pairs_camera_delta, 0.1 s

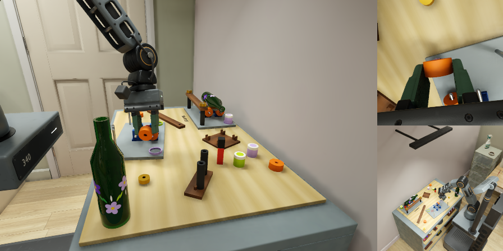R -114 11 564, 8 99 6, -99 7 9, 35. Base. Camera 317, 1 -93 -37

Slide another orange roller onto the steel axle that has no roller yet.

position x=-31 y=+8 z=+36 rotation rx=-7.8 ry=-5.1 rz=+1.7 grip=-5 | base forward=+0 left=+0 turn_left=+0.0
